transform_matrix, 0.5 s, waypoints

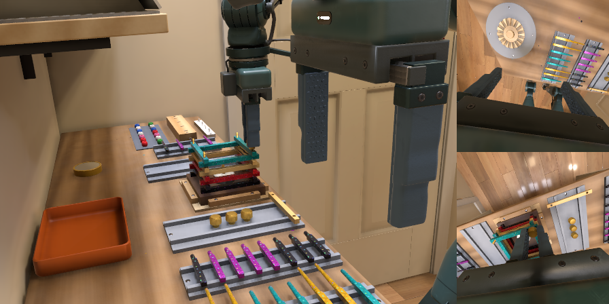R 466 -220 101, 0 0 -100, 11 99 0, 17. L 533 207 202, 0 0 -100, 0 -100 0, 110. Base. Camera 695 470 322, -25 -91 -32, -96 28 -6
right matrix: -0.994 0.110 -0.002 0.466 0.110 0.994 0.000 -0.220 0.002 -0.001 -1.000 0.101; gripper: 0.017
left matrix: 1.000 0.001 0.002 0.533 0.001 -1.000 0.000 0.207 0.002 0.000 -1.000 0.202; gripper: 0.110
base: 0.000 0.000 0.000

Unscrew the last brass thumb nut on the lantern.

right matrix: -0.903 -0.430 -0.001 0.466 -0.430 0.903 -0.002 -0.220 0.002 -0.002 -1.000 0.101; gripper: 0.010
left matrix: 1.000 0.001 0.001 0.532 0.001 -1.000 0.001 0.207 0.001 -0.001 -1.000 0.201
